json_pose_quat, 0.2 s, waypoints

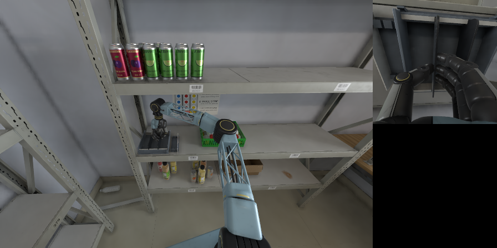R 839 175 996, 2 7 -100, 23 97 8, 0, tips 0 -12 175, 30 10 178, 0 10 177, -30 10 177. Base. Head -15 34. Camera 26 180 1651, 80 -22 -56, -27 -96 0
{"arm": {"position": [0.839, 0.175, 0.996], "rotation": [0.007, 0.118, 0.992, 0.038], "gripper": 0.000, "thumb": [0.000, -0.012, 0.175], "index": [0.030, 0.010, 0.178], "middle": [0.000, 0.010, 0.177], "ring": [-0.030, 0.010, 0.177]}, "base": [0.000, 0.000, 0.000], "head": [-0.270, 0.595]}

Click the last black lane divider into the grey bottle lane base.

{"arm": {"rotation": [0.009, 0.117, 0.992, 0.043], "gripper": 0.003, "thumb": [0.000, -0.014, 0.175], "index": [0.030, 0.012, 0.178], "middle": [0.000, 0.011, 0.177], "ring": [-0.030, 0.011, 0.177]}}
